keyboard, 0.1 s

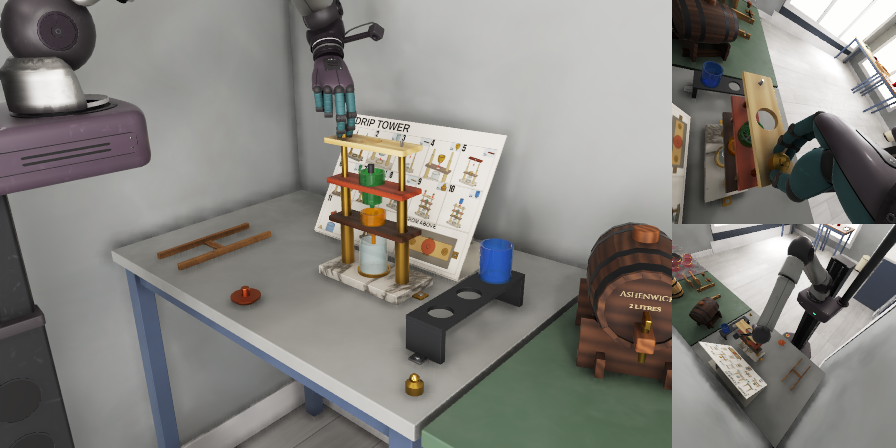R 5 229 1115, 1 100 0, 14 0 -99, 18, tips 15 29 124, 24 62 125, 5 62 125, -10 43 56, -22 42 51. Base. Camera 526, -1 36 93, 100 4 0

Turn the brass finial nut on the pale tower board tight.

> e6 x15
